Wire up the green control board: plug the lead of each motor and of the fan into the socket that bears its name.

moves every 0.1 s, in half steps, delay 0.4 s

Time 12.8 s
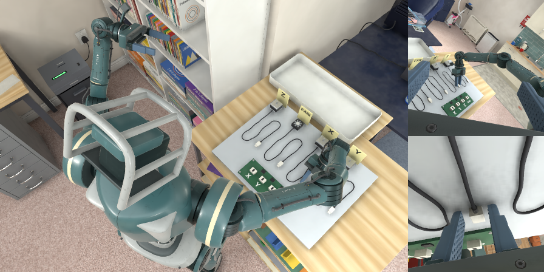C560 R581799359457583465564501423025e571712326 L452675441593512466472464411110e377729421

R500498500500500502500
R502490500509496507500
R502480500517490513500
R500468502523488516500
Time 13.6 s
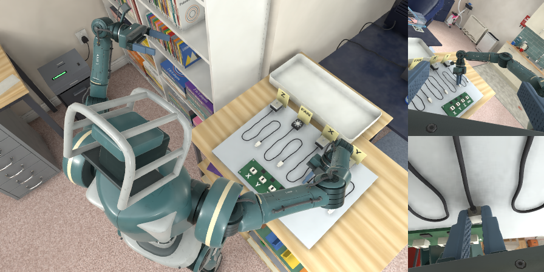C560 R581796359453583470567512427015e572711324 L452675441593512466472464411110e377729421

R478464506531486516500
R473468508533486513500
R469472511533486511500
R465476509533486509500
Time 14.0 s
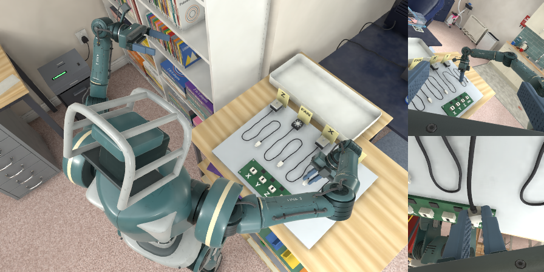C560 R579786360444582484572539443015e575706312 L452675441593512466472464411110e377729421

R463480509535486507500
R461484509535486507500
R459486509535486505500
R459490511536486503500
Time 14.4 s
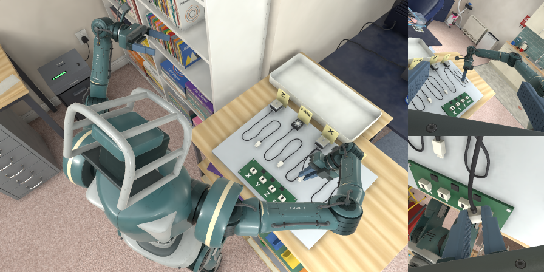C560 R573780362439579497574555461015e575704305 L452675441593512466472464411110e377729421

R457492509536488501500
R457494509534488499500
R457498511536488499500
R457500511536488497500
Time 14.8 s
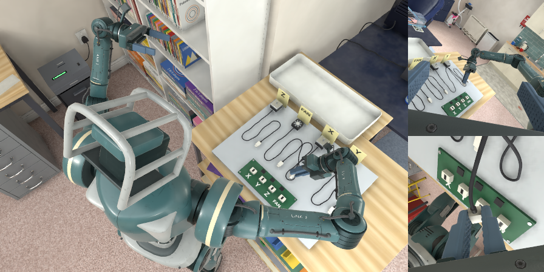C560 R564776364436576511575565486015e575703296 L452675441593512466472464411110e377729421

R457500511536488495500
R455500512536488493500
R455502512535490491500
R457504511533490489500
